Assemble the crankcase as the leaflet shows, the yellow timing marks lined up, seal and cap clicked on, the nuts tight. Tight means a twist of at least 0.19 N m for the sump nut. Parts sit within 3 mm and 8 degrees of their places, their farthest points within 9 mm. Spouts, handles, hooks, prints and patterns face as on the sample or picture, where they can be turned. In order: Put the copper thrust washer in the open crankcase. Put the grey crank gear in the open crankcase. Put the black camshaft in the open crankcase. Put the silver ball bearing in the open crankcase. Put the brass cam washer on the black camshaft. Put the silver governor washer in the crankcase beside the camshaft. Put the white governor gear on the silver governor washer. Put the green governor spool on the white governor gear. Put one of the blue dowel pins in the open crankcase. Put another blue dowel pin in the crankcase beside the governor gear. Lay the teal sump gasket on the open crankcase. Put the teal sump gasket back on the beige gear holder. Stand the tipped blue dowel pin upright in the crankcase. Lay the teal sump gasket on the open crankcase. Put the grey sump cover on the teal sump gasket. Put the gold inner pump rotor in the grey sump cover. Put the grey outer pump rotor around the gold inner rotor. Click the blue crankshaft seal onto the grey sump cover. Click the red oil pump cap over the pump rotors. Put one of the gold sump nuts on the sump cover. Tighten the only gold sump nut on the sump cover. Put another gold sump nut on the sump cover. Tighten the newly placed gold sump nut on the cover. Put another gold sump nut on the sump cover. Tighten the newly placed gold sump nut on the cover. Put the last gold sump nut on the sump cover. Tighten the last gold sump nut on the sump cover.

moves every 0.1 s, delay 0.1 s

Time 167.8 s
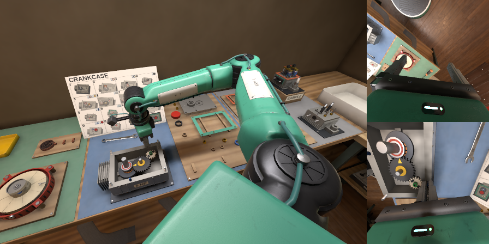C542 R464632362500600501455499589006e553563383 L372548244500600500434500425110e381510152 E451542

R501506500
hold
hold
R501501500
R501497500
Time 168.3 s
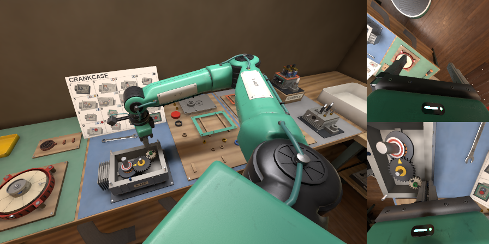C542 R464632362500600501455500589006e553563383 L372548244500600500434500425110e381510153 E451542

R501494499
R501492499
hold
R501497499
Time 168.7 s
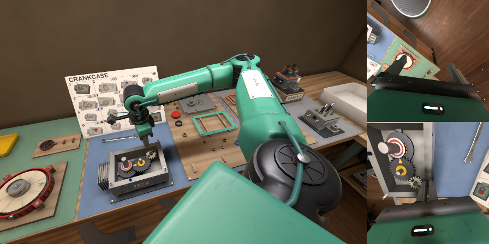C542 R464630362500600500455500589006e554563383 L372548244500600500434500425110e381510152 E451542

hold
hold
hold
hold
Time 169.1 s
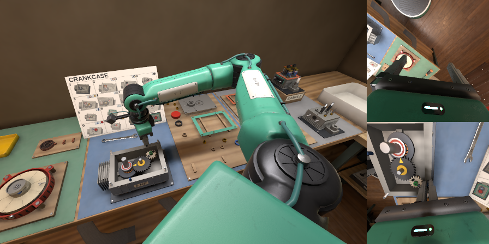C542 R464630362500600500455500589006e554563383 L372548244500600500434500425110e381510152 E451542

hold
R501502500
R501505500
R501506500
R501506499
R501506499
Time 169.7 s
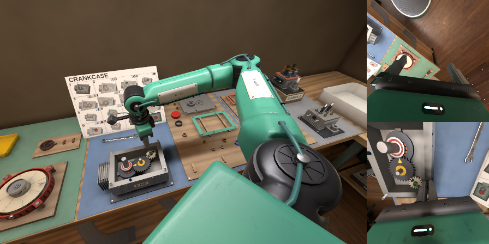C542 R464632362500600500455500589006e554563383 L372548244500600500434500425110e381510152 E451542

R501507499
hold
hold
hold
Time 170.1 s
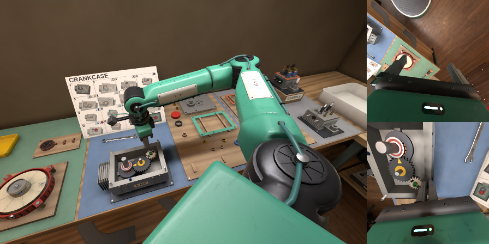C542 R464632363500600501455499589006e553564383 L372548244500600501434500425110e380510153 E451542

hold
R501503500
R502499500
R502496500
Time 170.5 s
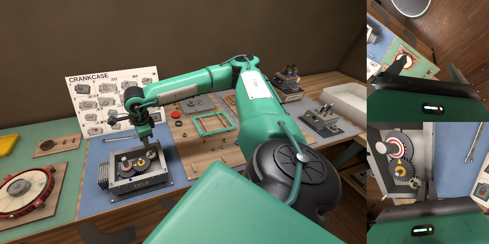C542 R464632362500600501455500589006e553564383 L372548244500600500434500425110e381510153 E451542

R501495499
R501495499
hold
hold
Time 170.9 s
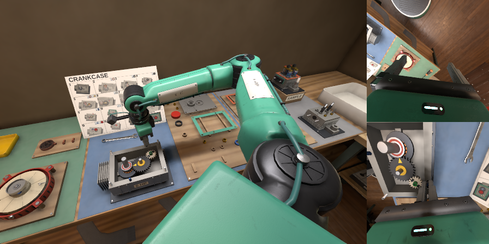C542 R464631362500600500455500589006e554563383 L372548244500600500434500425110e381510152 E451542

hold
hold
hold
R500503498
R499506498
